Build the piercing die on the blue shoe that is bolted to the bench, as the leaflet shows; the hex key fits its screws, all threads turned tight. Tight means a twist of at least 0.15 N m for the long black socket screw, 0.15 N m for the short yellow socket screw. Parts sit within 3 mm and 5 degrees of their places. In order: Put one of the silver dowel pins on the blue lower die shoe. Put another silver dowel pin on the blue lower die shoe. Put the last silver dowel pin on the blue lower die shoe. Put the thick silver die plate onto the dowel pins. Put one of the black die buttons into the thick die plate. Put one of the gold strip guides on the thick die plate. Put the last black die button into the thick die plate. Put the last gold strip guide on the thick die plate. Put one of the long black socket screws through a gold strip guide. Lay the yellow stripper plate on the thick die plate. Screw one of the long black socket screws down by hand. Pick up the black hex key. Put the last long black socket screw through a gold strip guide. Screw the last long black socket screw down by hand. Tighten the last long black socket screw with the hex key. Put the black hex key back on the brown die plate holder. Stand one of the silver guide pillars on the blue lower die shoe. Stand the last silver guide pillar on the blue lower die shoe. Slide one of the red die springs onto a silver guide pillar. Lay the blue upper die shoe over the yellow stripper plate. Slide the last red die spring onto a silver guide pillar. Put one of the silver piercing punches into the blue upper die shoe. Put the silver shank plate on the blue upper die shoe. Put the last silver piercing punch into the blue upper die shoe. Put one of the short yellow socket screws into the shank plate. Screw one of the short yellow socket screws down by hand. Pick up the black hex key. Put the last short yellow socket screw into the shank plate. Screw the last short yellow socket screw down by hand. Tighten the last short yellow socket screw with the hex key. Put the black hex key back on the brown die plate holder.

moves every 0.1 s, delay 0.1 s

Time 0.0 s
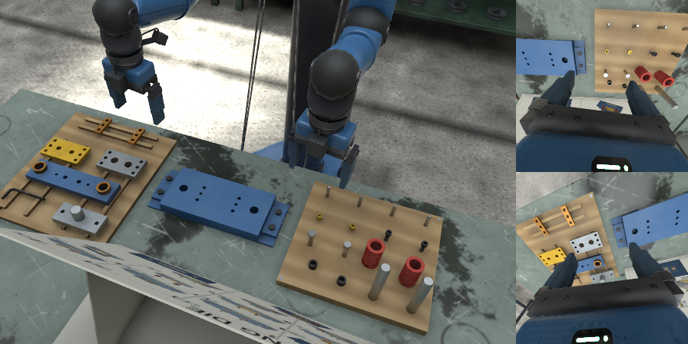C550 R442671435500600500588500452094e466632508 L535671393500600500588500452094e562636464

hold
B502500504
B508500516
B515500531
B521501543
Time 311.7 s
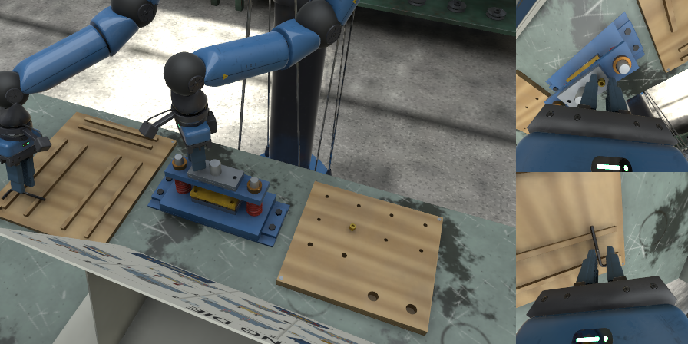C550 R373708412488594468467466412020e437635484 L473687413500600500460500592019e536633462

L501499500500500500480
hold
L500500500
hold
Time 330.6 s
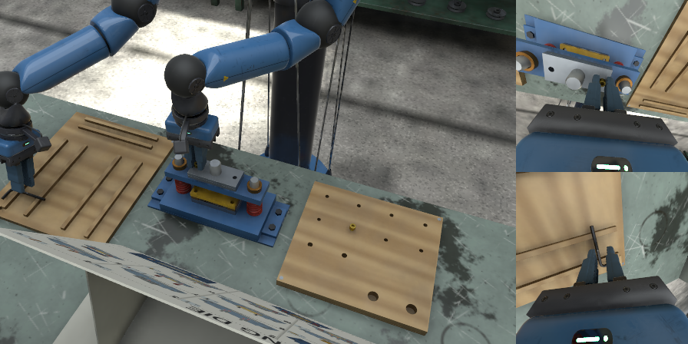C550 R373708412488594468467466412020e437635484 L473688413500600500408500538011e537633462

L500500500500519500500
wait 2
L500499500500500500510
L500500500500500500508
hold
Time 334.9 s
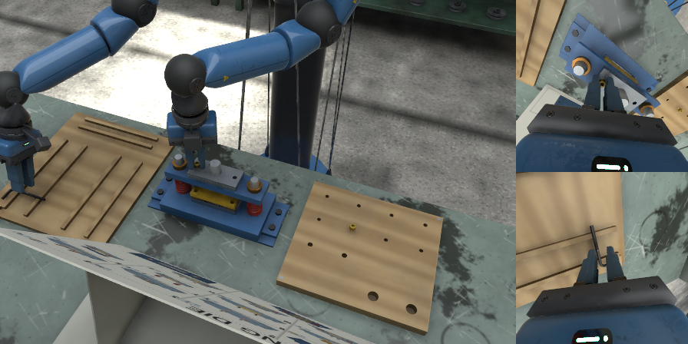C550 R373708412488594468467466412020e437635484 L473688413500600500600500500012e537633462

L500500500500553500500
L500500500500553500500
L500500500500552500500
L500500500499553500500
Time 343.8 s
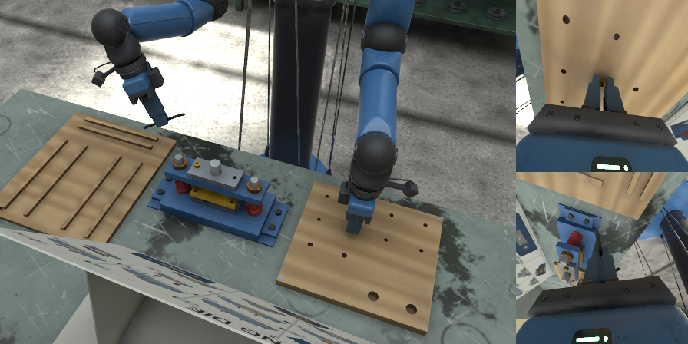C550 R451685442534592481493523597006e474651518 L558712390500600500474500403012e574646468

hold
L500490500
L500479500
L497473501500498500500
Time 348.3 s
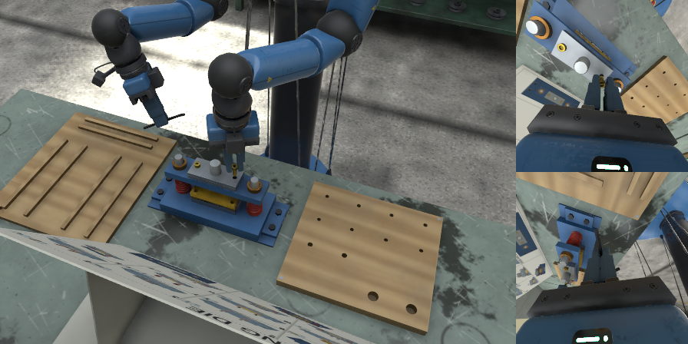C550 R451685442534592481493523597006e474651518 L494681405500600502599500514012e547638461

L500505500
L500505500
L501505501
L501505501
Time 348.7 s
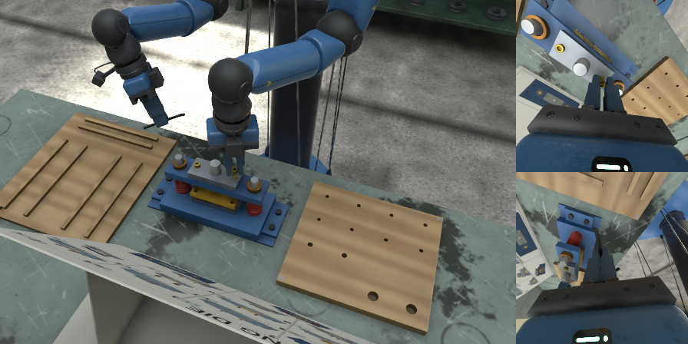C550 R451685442534592481493523597006e474651518 L494684405500600502599500514012e548638461

L500505500
L500505500
L500505500
L500505500
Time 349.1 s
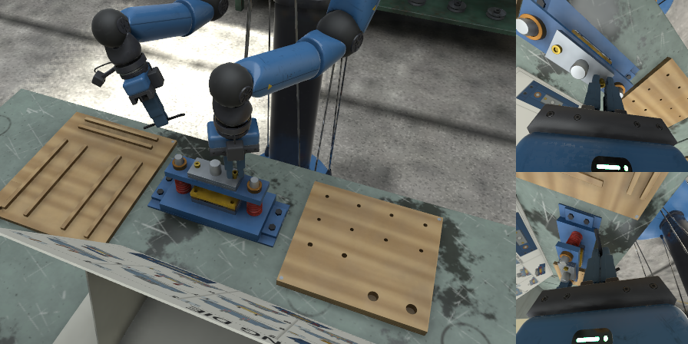C550 R451685442534592481493523597005e474651518 L494686406500600502599500514012e548638462

L500504500
hold
hold
hold
L500502500501500500512
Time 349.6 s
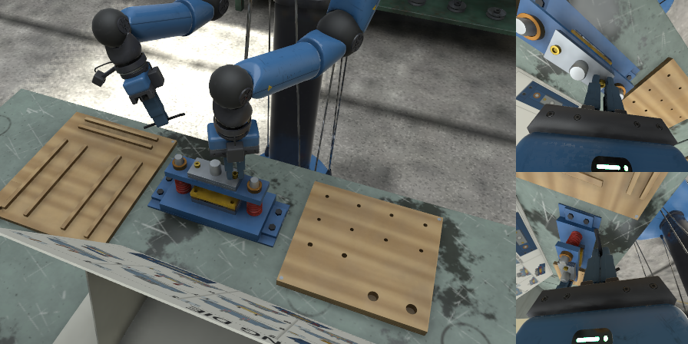C550 R451685442534592481493523597005e474651518 L494687405500600502599500514012e548638462

L500500500500500500500
L500500499499500500500
L500501499498500500500
hold
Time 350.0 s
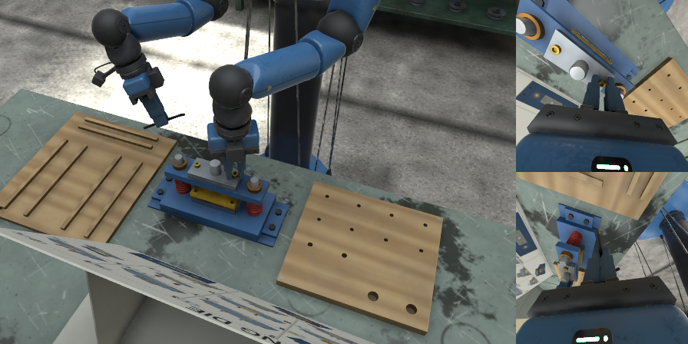C550 R451685442534592481493523597005e474651518 L494687405500600502599500514021e548638462

hold
hold
L500499500500500500476
hold
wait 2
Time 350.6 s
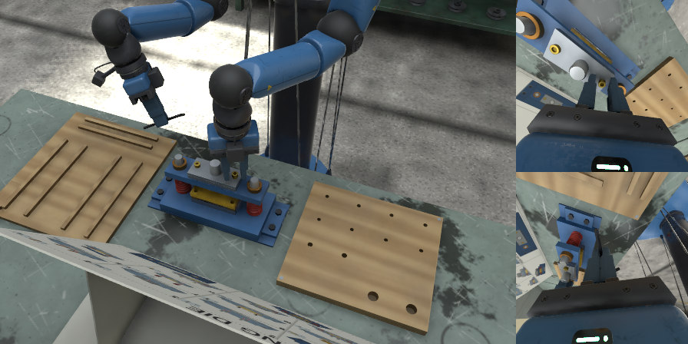C550 R451685442534592481493523597005e474651518 L494687405500600501599500514024e548638462

hold
hold
L500500500500504501500
L500500500500512501500
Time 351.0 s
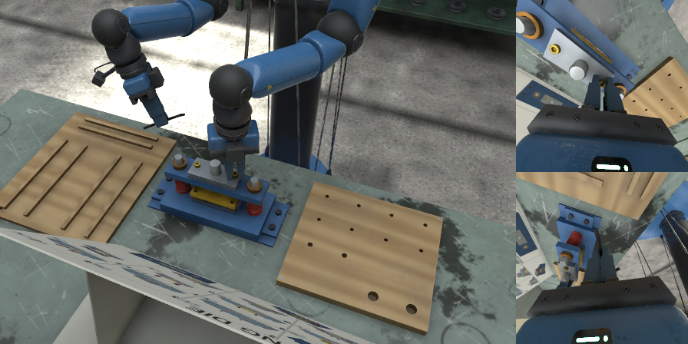C550 R451685442534592481493523597005e474651518 L494687405500600501599500514012e548638462

L500500500499525500500
L500500500499540500500
L500500500500549500500
L500500500500552500500
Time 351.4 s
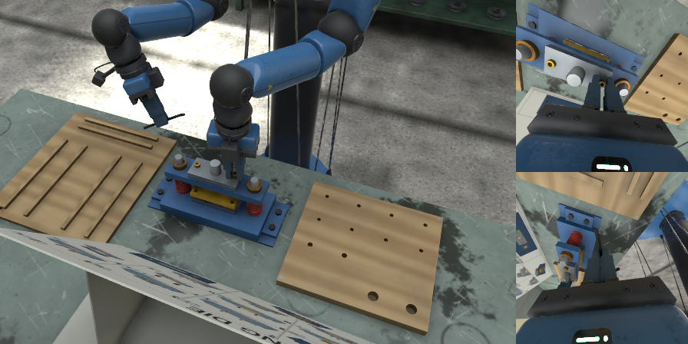C550 R451685442534592481493523597005e474651518 L494687405500600500597500476012e549639463

L499500500500553500500
L499500500500553500500
L499500500500553500500
L499500500500553500500
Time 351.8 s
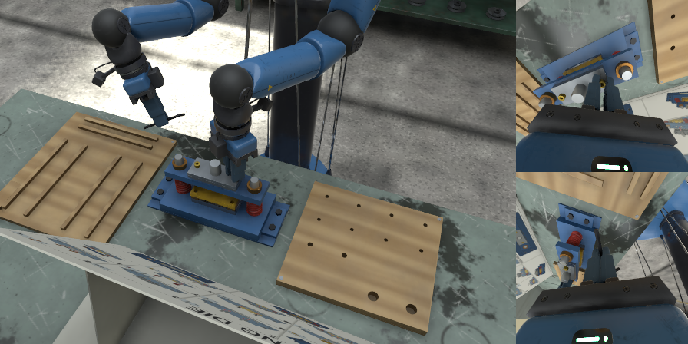C550 R451685442534592481493523597005e474651518 L494687405500600500550500413012e548639462

L499500500500553501500
L499500500500552501500
L499500501500552500500
L499500501500553500500
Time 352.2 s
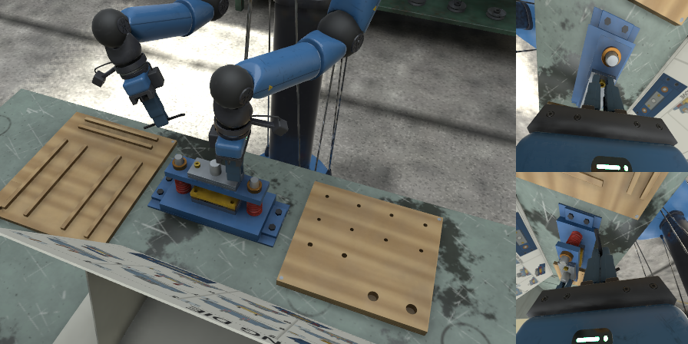C550 R451685442534592481493523597005e474651518 L494687405500600500472500404012e548639462

L499500501500553501500
L499500501500553501500
L499500501500553500500
L499500501500553500500
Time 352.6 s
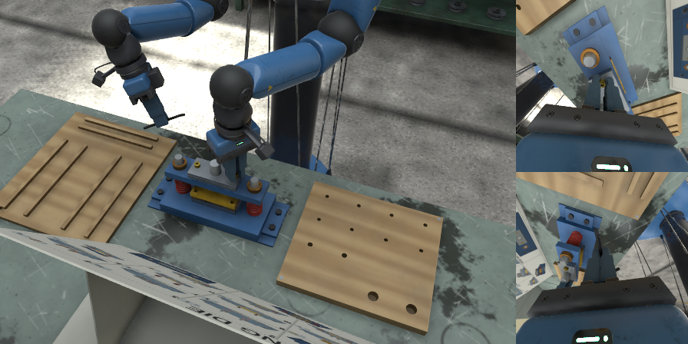C550 R451685442534592481493523597005e474651518 L494687405500600500411500455012e548639462

L499500501500553501500
L500500501500552501500
L500500501500541500500
L500500501500520500500
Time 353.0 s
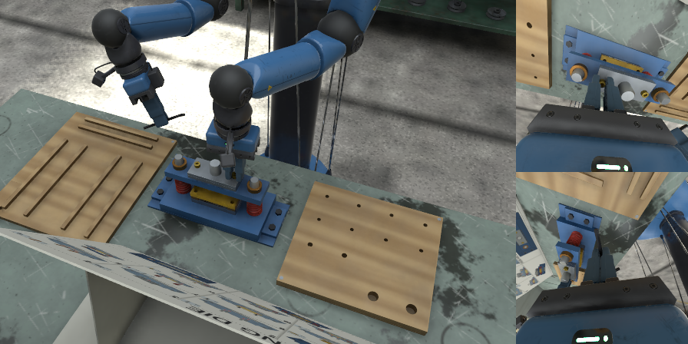C550 R451685442534592481493523597005e474651518 L494687405500600500406500534012e548639462

hold
hold
L500499501500499500510
L500499501500499500508
hold
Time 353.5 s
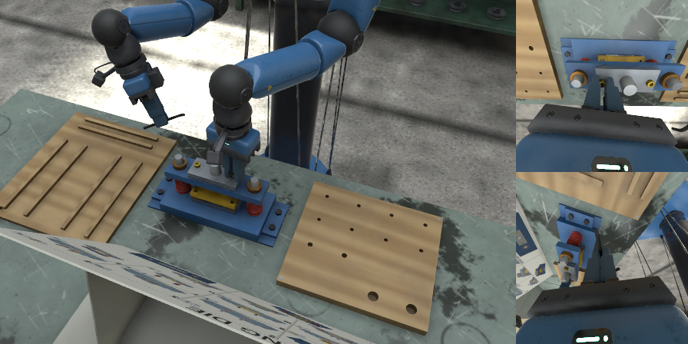C550 R451685442534592481493523597005e474651518 L494687405500600500413500549012e548639463

hold
L500500500500497500500
L500500500500477500500
L500500500500456500500
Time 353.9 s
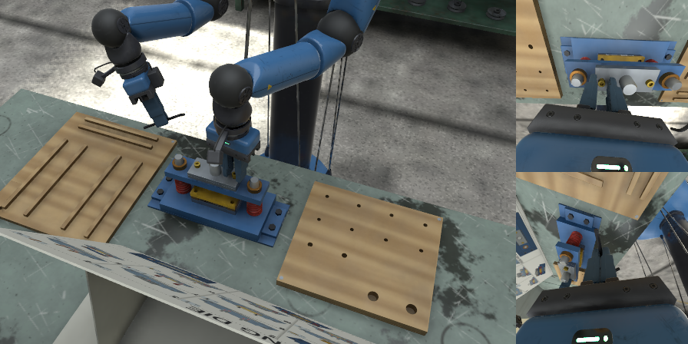C550 R451685442534592481493523597005e474651518 L494687405500600500412500547020e548639463

L500500500500448500500
L500500500500447500500
L500499500500446500500
L500499500500446500500
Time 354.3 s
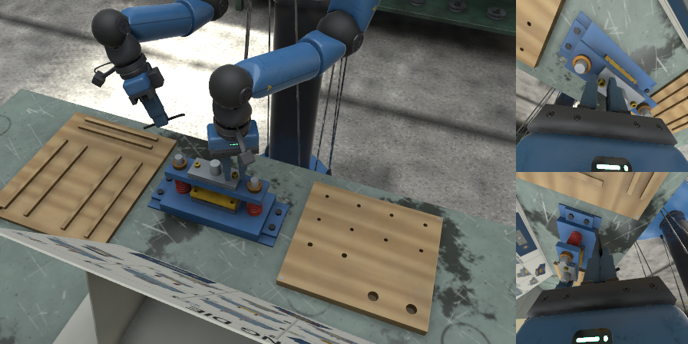C550 R451685442534592481493523597005e474651518 L494687405500600500403500476020e548639463

L500500500500447500500
L500500500500446500500
L501500500500446500500
L501500500500446500500
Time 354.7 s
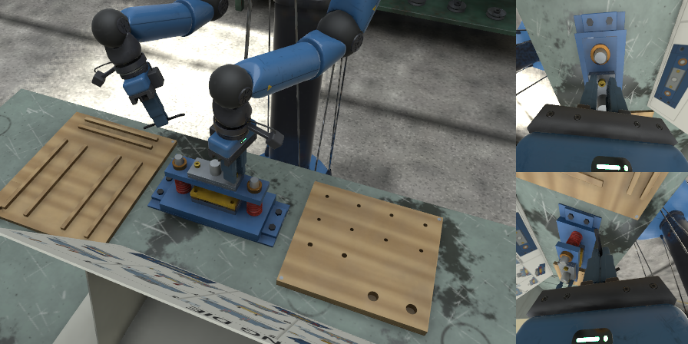C550 R451685442534592481493523597005e474651518 L494687405500600500452500412020e548639463

L500499501500446500500
L500499501501446500500
L500500500501446500500
L500500500500446500500
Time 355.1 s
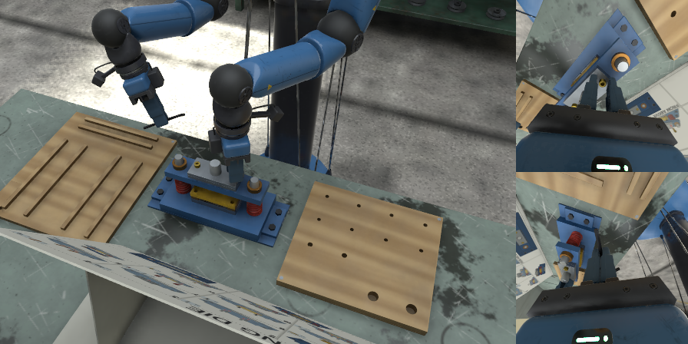C550 R451685442534592481493523597005e474651518 L494687405500600500533500405020e548639463

L500500500500447500500
L500500500500447500500
L500499500500446500500
L500499500500446500500
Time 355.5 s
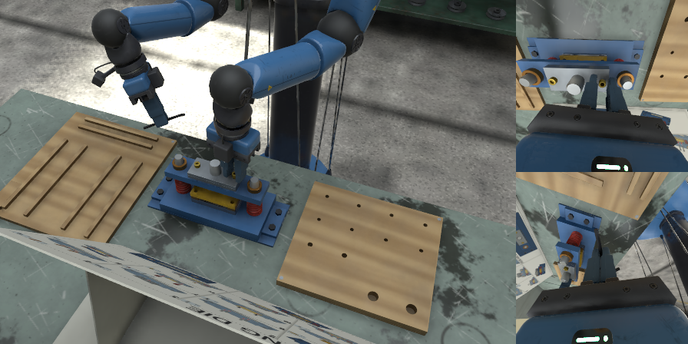C550 R451685442534592481493523597005e474651518 L494687405500600500592500460020e548639462

L500500500500446500500
L500500500500446500500
L500500500500447500500
L500500500500446500500
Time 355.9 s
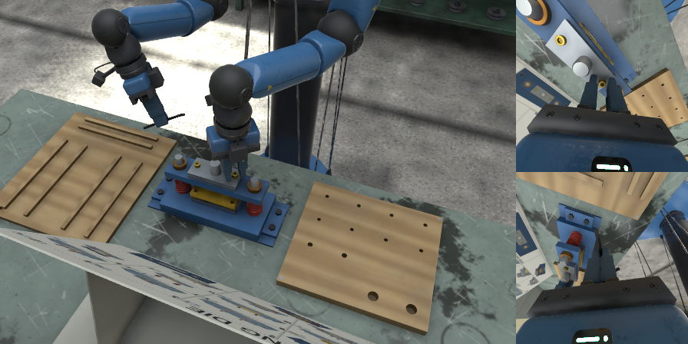C550 R451685442534592481493523597005e474651518 L494687405500600500591500541020e548639463

L500499501500446500500
L500499501500446500500
L500500500500446500500
L501500500500447500500
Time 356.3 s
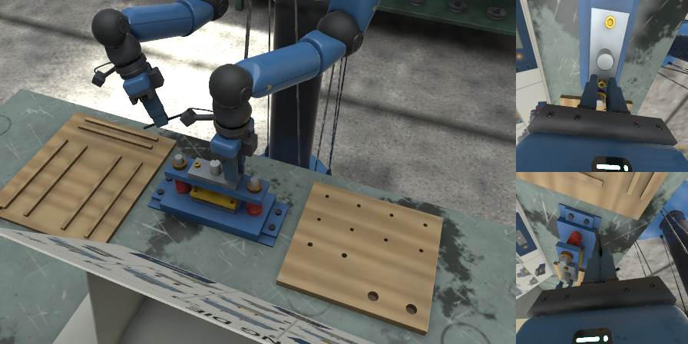C550 R451685442534592481493523597005e474651518 L494687405500600500532500595020e548639463

L501500500500446500500
L500500500500450500500
L500499500500469500500
L500499500
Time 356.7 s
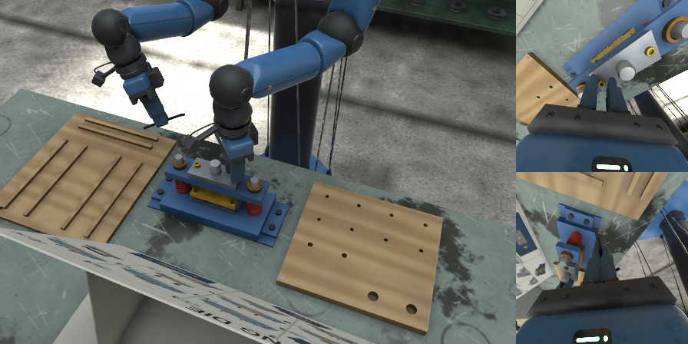C550 R451685442534592481493523597005e474651518 L494687405500600500454500589020e548639463

hold
L500500500500500500480
hold
hold
hold
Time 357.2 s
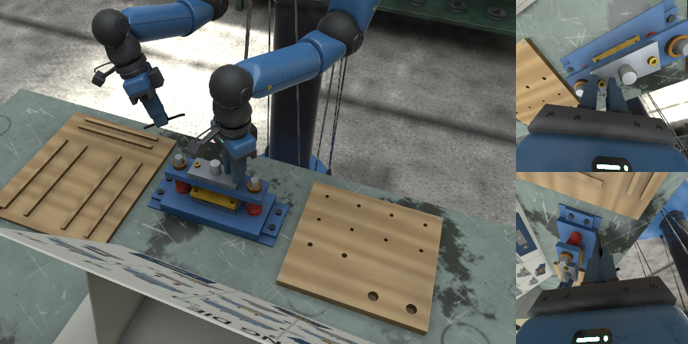C550 R451685442534592481493523597005e474651518 L494687405500600500446500584019e548639462

hold
hold
L500500501500504500500
L500500501500523500500
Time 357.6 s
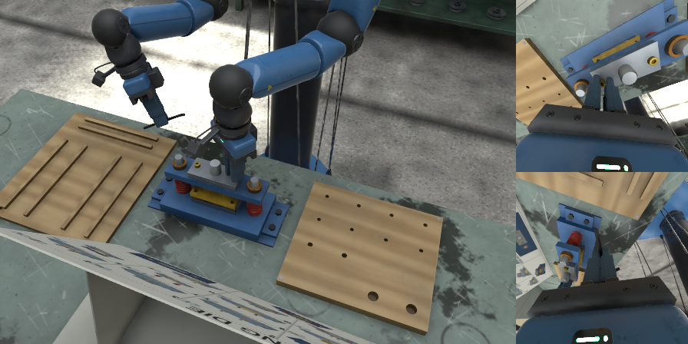C550 R451685442534592481493523597005e474651518 L494687405500600500446500584011e548639462

L500500501500543500500
L500500501500552500500
L500500501500554500500
L500500500500554500500
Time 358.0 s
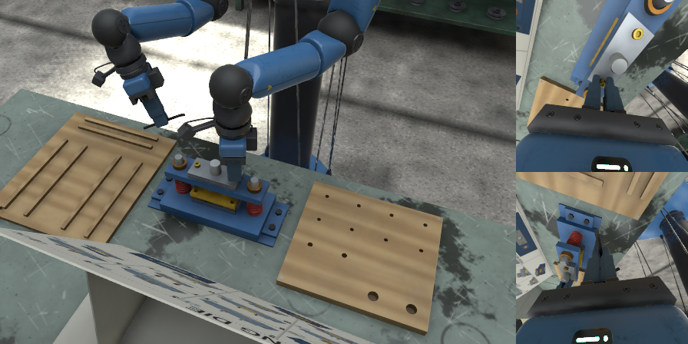C550 R451685442534592481493523597005e474651518 L494687405500600500508500600011e548639463

L500500500500554500500
L500500500500554501500
L500500500500553501500
L500500500500553500500
